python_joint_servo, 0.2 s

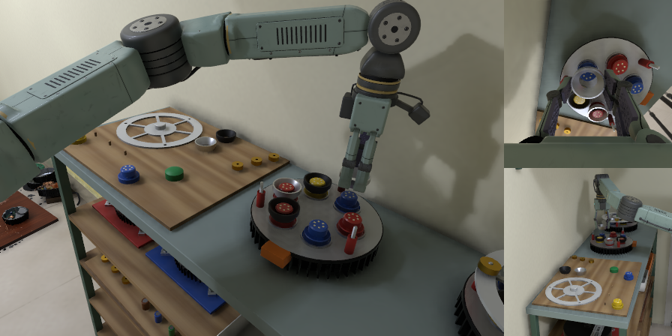R joints -10 107 85 72 75 100 8, 757 -274 121, 0 0 -100, -95 -31 0, 53. Torso joints 618. Base. Camera 208 -468 433, 68 53 -50, 64 -76 7
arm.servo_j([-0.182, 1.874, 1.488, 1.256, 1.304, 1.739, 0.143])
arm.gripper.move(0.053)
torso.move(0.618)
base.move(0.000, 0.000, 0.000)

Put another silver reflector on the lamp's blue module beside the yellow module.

arm.servo_j([-0.194, 1.853, 1.502, 1.285, 1.317, 1.713, 0.134])
arm.gripper.move(0.048)
